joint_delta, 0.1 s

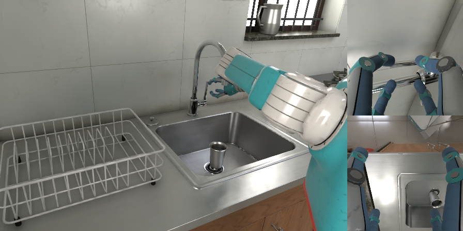R joints 94 13 -50 79 86 -112 -7, 417 41 417, 0 0 -100, 0 100 0, 126, tips 0 -73 123, 72 0 123, 0 72 123, -72 0 123. L joints 82 47 -101 59 -147 79 -21, 675 514 311, 44 84 -32, 52 -53 -67, 44, tips 0 29 124, 29 0 123, 0 -29 123, -29 0 123. Torso joints 423. Camera -468 367 686, 87 25 -42, 30 -95 4

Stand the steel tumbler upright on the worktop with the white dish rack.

L503503500514500510503499t500500500i500500500m500500500r499500500
